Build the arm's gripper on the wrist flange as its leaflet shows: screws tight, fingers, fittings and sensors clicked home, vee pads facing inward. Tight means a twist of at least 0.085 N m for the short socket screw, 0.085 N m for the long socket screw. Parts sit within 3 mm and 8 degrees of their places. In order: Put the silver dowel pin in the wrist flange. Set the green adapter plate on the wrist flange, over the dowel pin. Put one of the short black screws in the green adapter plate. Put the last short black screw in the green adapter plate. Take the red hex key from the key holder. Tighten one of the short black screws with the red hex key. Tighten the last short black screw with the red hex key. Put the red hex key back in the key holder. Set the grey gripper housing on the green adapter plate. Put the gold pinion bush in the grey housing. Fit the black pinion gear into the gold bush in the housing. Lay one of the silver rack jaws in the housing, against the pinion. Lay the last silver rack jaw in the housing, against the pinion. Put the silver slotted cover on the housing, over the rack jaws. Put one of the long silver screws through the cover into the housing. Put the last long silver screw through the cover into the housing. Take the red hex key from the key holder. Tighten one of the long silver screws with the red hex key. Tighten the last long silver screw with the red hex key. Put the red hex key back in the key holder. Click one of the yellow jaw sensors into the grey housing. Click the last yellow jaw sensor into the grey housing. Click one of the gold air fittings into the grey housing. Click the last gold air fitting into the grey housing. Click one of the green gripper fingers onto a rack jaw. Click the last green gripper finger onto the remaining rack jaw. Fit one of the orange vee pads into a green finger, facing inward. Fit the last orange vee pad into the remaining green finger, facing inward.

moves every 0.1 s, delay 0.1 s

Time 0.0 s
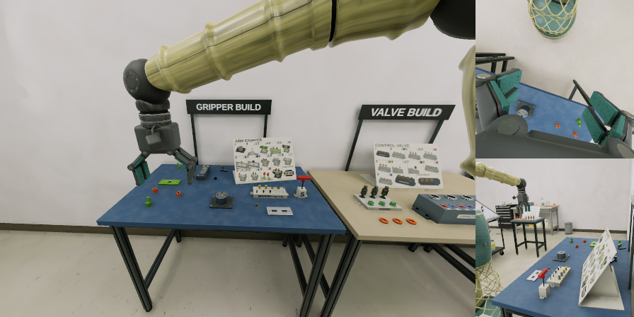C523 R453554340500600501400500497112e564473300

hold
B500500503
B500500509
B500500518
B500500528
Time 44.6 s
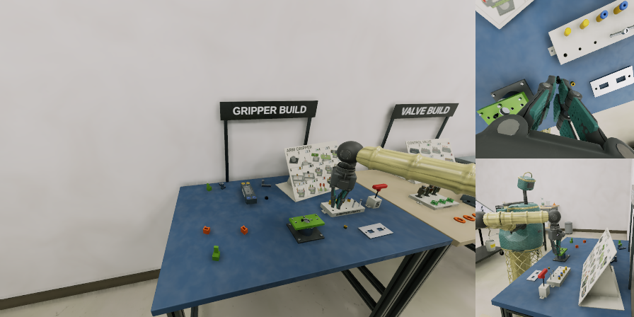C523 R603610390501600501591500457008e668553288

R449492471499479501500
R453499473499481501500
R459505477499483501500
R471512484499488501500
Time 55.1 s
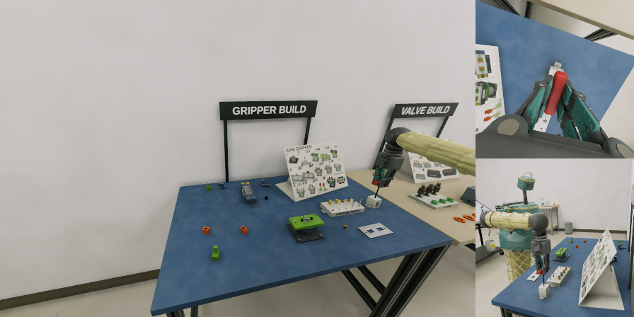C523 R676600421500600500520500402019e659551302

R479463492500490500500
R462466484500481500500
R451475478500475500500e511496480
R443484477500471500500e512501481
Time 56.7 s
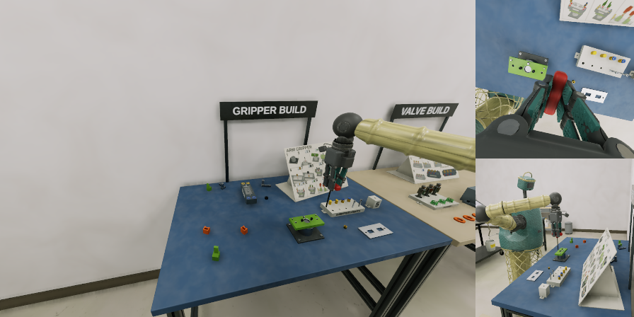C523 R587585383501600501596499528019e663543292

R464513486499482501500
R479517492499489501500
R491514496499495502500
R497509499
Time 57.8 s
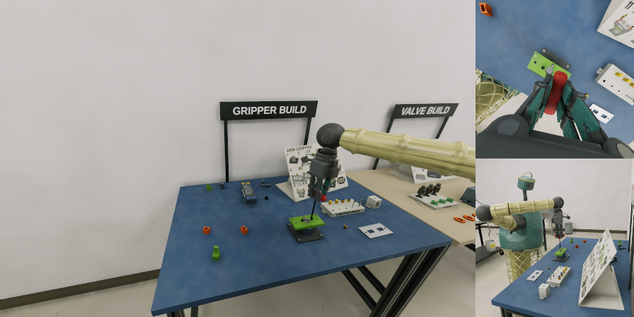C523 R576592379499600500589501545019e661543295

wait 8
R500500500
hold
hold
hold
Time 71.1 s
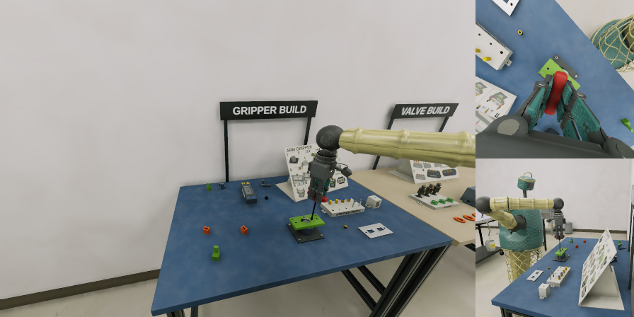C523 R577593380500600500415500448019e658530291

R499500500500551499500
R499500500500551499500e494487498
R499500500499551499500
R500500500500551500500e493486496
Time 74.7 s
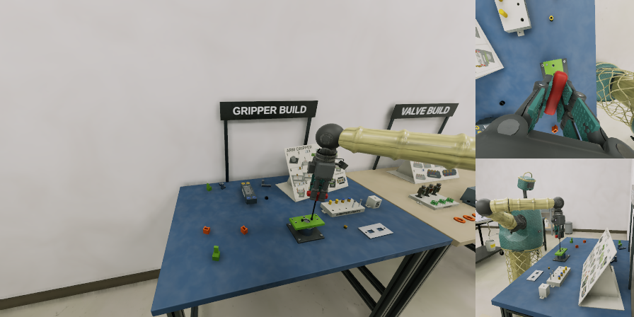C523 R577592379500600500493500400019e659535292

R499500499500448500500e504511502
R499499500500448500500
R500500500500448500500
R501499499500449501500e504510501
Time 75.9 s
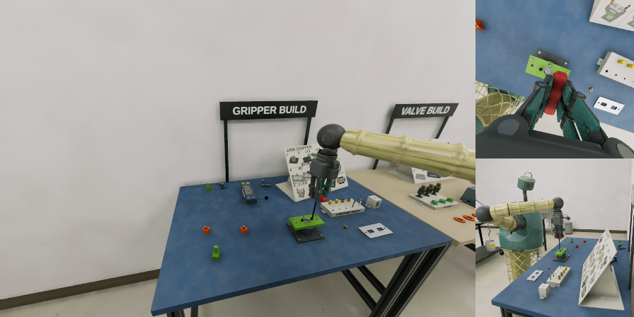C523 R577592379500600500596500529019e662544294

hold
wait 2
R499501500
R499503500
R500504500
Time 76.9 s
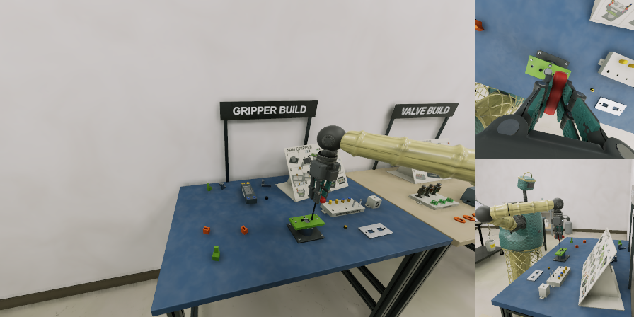C523 R577594379499600500598501521019e662544294

R499500500500545499500
R499500500500549499500
R499500500500551499500e498493498
R499500500500551499500
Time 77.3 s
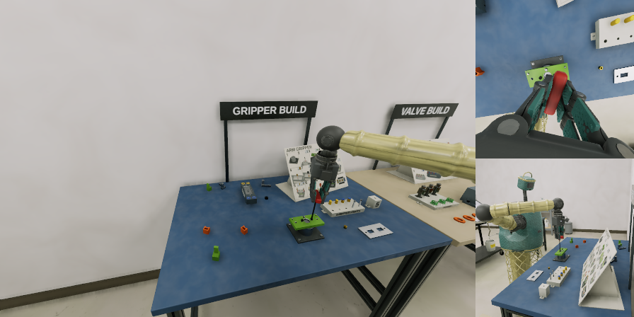C523 R577594379499600500589500455019e661541294

R499500500500550499500e497492499
R498500500500551499500
R499500500500551499500e497492499
R499500500500551499500
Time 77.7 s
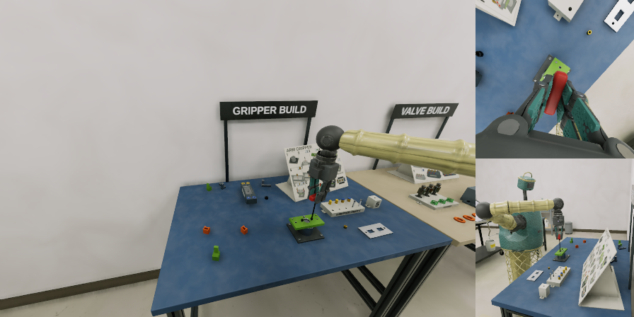C523 R577594379500600500531500405019e660537293

R499500500500551499500e497491498
R499500501500551499500
R499500501500551499500e496490498
R500500500500550499500
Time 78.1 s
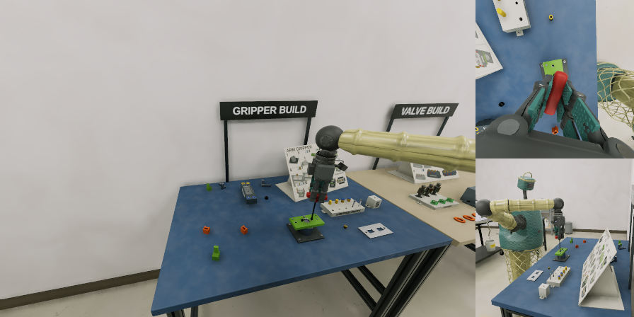C523 R576594380500600500464500407019e659534292

R500500500500550500500e497490497
R500500500500551499500
R499500500500552499500e495488498
R499500500500551499500
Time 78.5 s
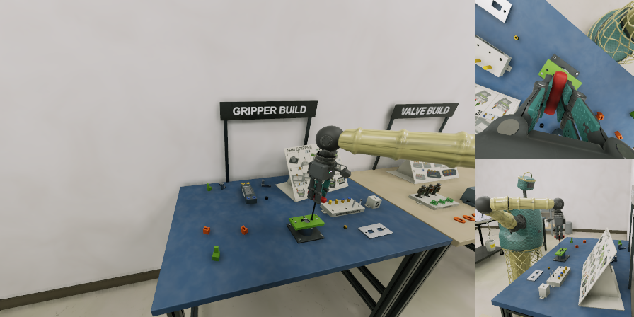C523 R576594380500600500405500468019e656528291

R500500500500551500500e495489496
R499500500500551500500
R499500500500551500500e493487497
R499500500500551500500
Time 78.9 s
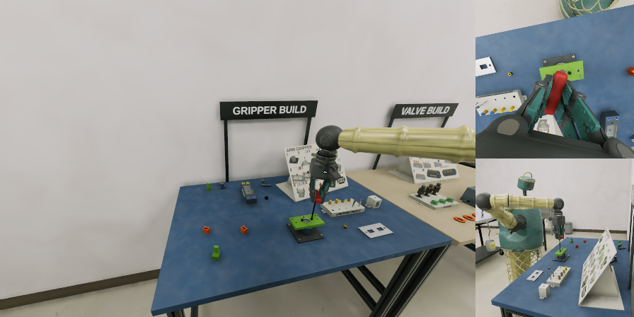C523 R576594380500600500410500545019e654522289

R499500500500552500500e493485496
R499500500500552500500
R499500500500553500500e490483496
R499500500500553500500
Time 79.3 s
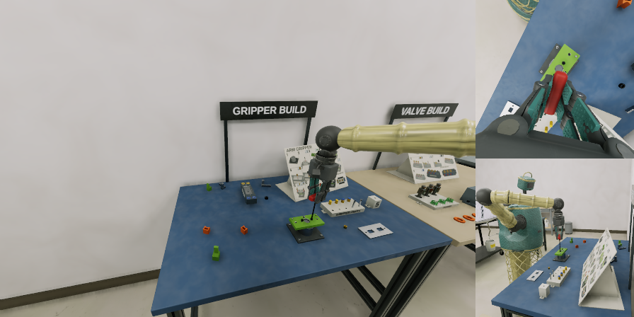C523 R577594380500600500469500595019e649514287

R499500500500546500500e490483495
R498500500500537500500
R498500500500521500500
Re501500498
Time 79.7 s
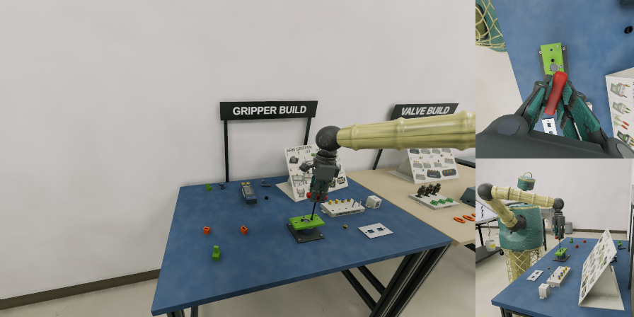C523 R577594380501600499532500595019e645507286

R499500500
hold
hold
R499497500501496501500
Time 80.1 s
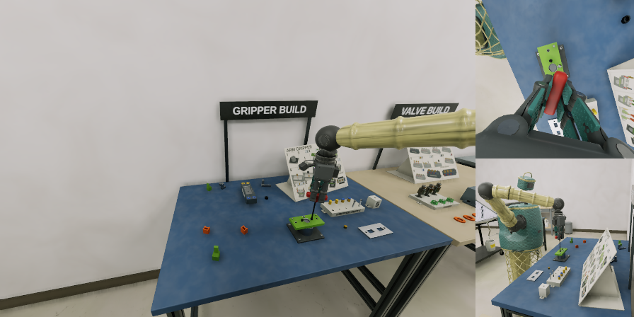C523 R577594380500600499534501594019e645508286

R499495500501491501500
R499495500500483501500
R499496500500473500500e510513502
R500498500500462500500e512518504
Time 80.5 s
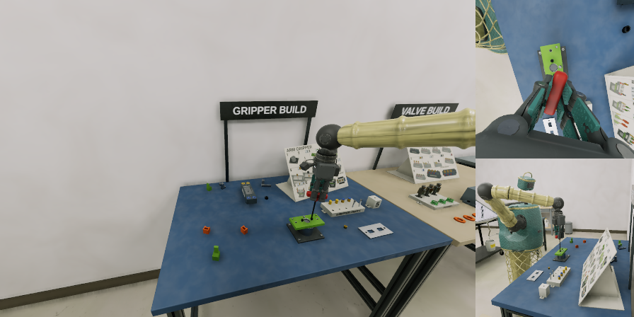C523 R577593380500600500520500598019e646509286

R500500500500453501500
R499500500500449501500e511518505
R499500500500449500500
R499500500500449500500e508517505
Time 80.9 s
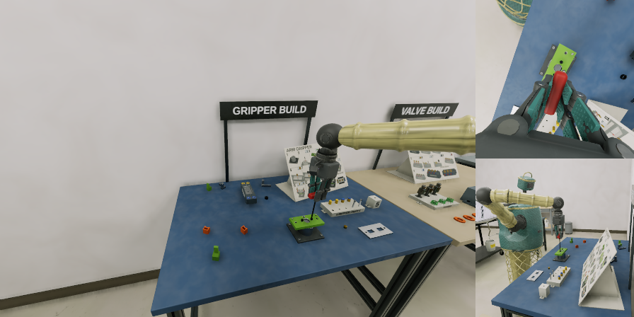C523 R576592380500600500454500589019e651517287

R499500500500448500500
R499500500500449501500e507516505
R499499500500449501500
R499500500500449500500e506514504
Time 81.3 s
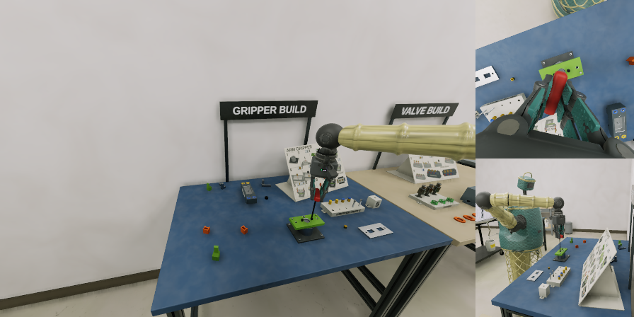C523 R576592380500600500402500520019e655525290

R498500500500449500500
R499500499500448500500e505513504
R500499499500448501500
R499500499500448501500e505513503
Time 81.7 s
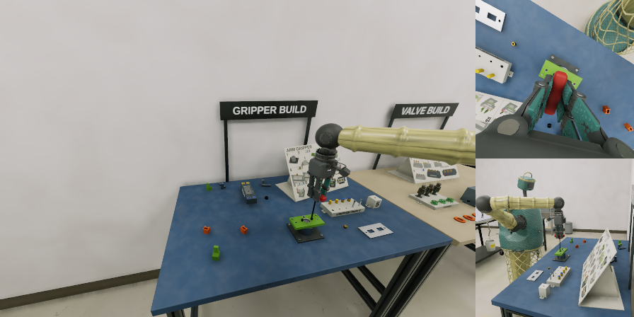C523 R576592380500600500417500444019e658531291

R499500500500449500500
R499500499500448500500e504511503
R499499499500448501500
R500500499500448501500
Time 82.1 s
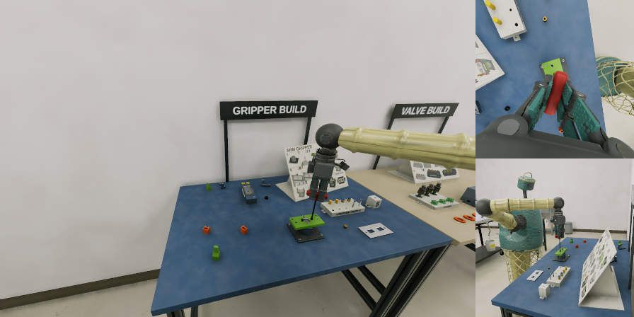C523 R576592379500600500482500402019e659536293

R500500500500448501500e504510502
R500499499500449500500
R500500499500449500500e503510502
R500500499500450501500
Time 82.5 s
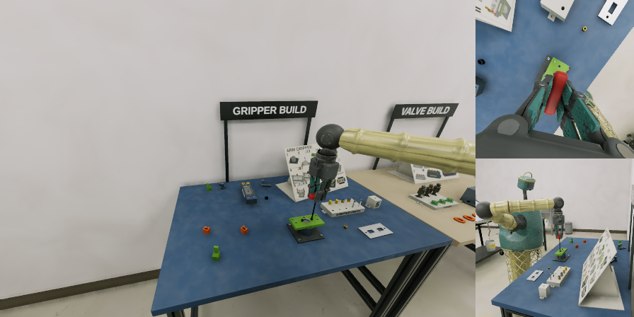C523 R577592379500600500557500418019e661540294

R500500500500451501500
R500499500500450501500e503509502
R499499500501450500500
R501500500501455500500
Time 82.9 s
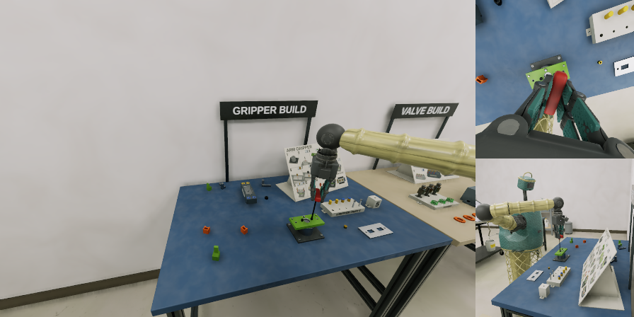C523 R577592379500600500596500472019e661542294

R501500500500461500500
R500499500500475500500e501506502
R498499500500489500500
R499500500
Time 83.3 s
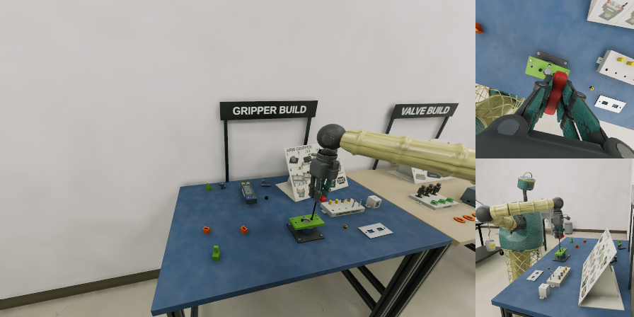C523 R577592379500600501596500528019e662545295

hold
hold
R499501499
R499502499
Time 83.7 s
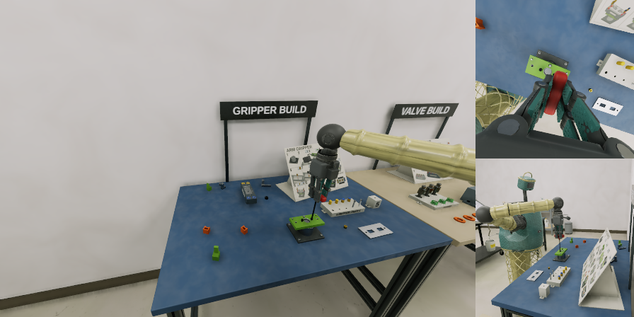C523 R577593379500600500596500529019e662545295

R499503499
R499503500
R499503500500505500500
R500501500500513500500
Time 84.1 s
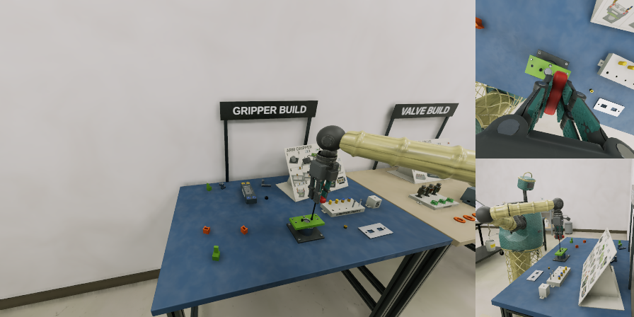C523 R577594379500600500597500526019e662545295

R500501499500526500500
R499501500500540499500
R498501500499548499500e497493501
R499501500499552499500
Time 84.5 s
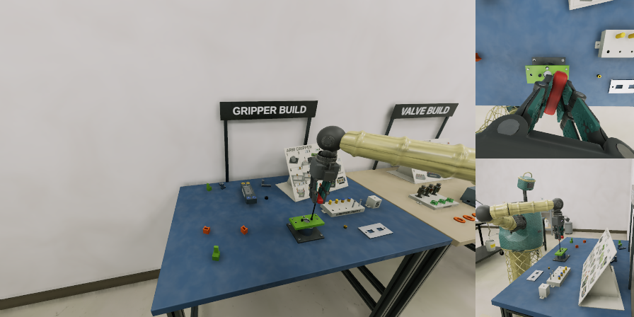C523 R577594379500600500596500472019e662543294

R499501499500552499500e499494498
R499501500500551499500
R499501500500551500500
R499501500500551500500e498493498
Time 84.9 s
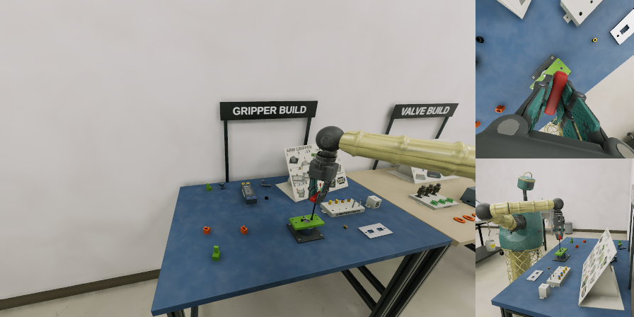C523 R577594379500600500556500417019e661541294

R499501500500550499500
R499501501499551499500e496491500
R499501501499551499500
R499501500500551500500e497492498
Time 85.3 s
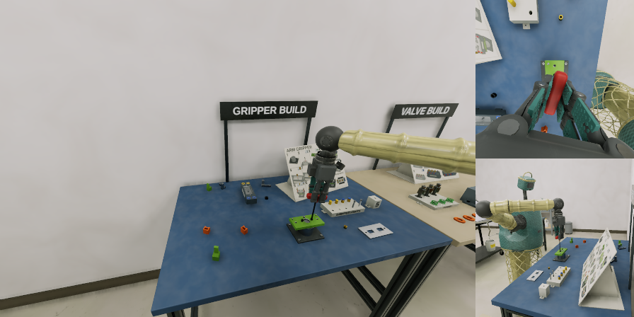C523 R576594379500600500472500404019e659535293

R500501499500551500500
R499501500500550500500e496490498
R499501500499551499500
R499501500499552499500e495489498
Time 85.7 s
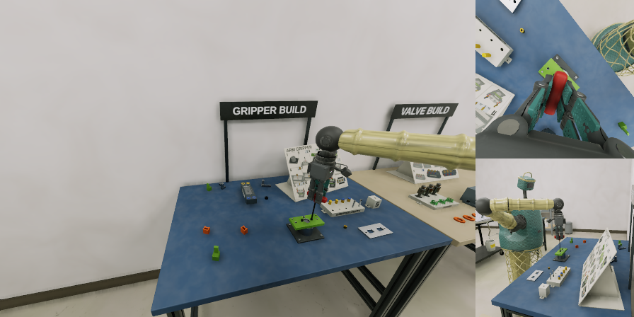C523 R576594380500600500418500443019e658532292

R499501500500551500500
R499501500500550500500e496489497
R499501500500551500500
R499501500499552500500e494487497
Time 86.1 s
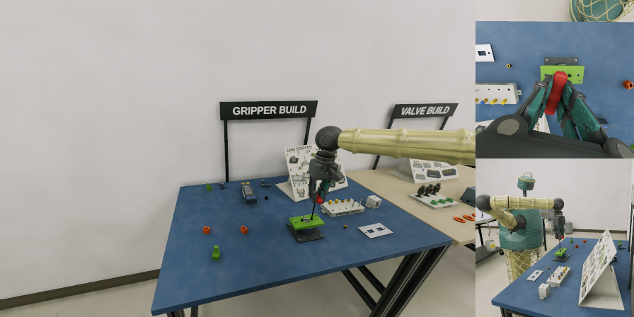C523 R576594380501600500404501528019e655525290

R499501500500551500500
R499501499500551500500e494487496
R499501500500551500500
R499501500500551501500e492486496
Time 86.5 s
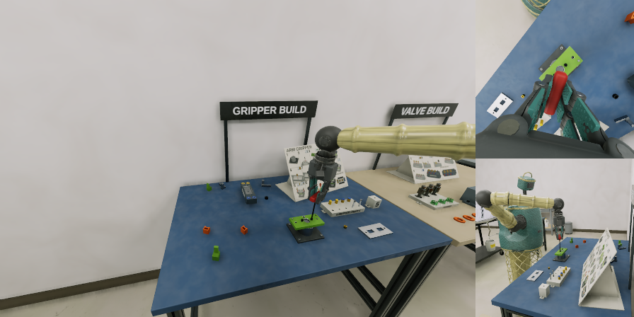C523 R577594380501600500452500588019e652518288

R498501500500552501500e492485496
R498500500500549500500
R498500500500542500500e491485496
R498500500500530501500
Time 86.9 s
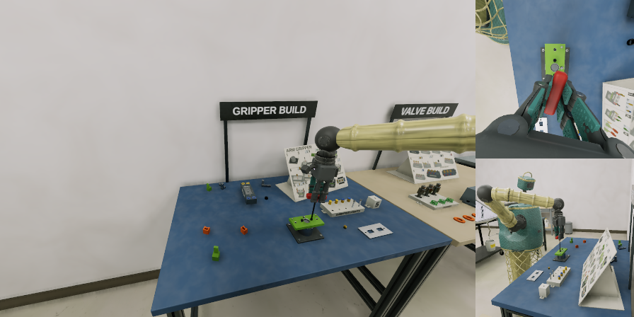C523 R577594380501600500523500597019e647511287

R499500500501513501500
hold
R498500500500500501500
hold
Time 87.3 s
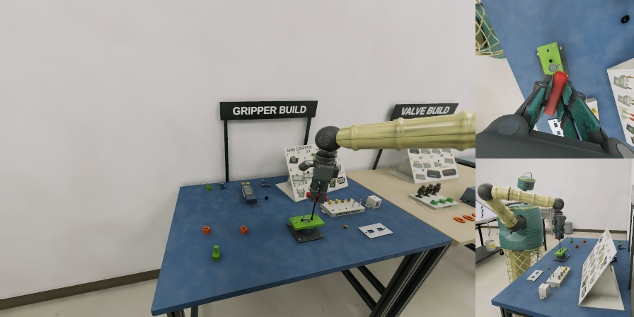C523 R577594380501600500534500594019e646510286

hold
R499498499501496501500
R499495500500490502500
R499494500500482502500e508510500
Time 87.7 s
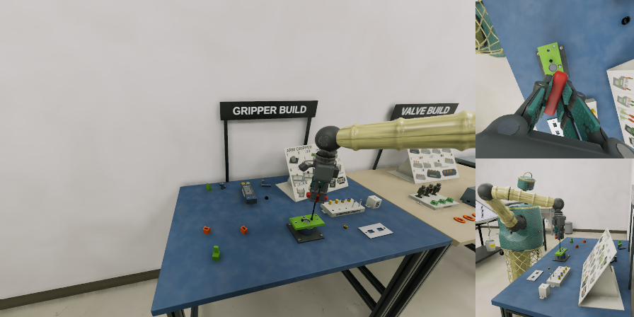C523 R577594379501600500530500595019e646509286

R499497500500473501500e509513502
R500499500500462500500
R499499500500453500500e510517505
R499499500500449500500
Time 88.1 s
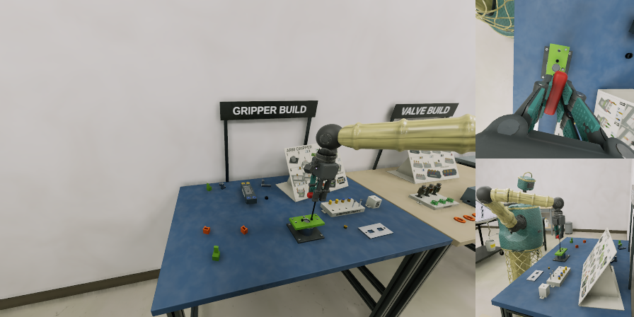C523 R576593379500600500482500598019e650514287

R500500500500449501500e509518505
R499500500500448501500
R499500500500448500500e508517505
R498500500500449500500
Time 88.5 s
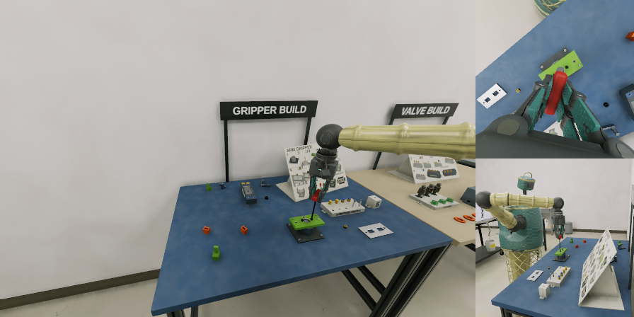C523 R576593380500600500412500548019e655524289

R499500500500448500500e506514504
R499499499500448501500
R499500499500449501500e506513503
R498500500500449500500
